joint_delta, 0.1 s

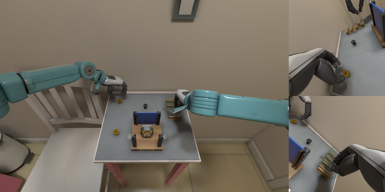R joints 76 43 -89 118 27 -77 82, 513 -150 87, 8 0 -100, 100 0 8, 0, tips 15 39 124, 23 53 125, 7 53 125. L joints 87 30 -99 67 103 -37 -27, 620 135 57, 0 0 -100, -58 82 0, 35, tips 15 -22 124, 24 -72 125, 7 -71 125. Torso joints 265. Base. Head 0 48. Camera 164 0 556, 67 0 -74, 0 -100 0

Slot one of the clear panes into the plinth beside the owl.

Rt502518492i498492497m499492496 L500500500500500500500501t500500500i500500500m500500500 E501500
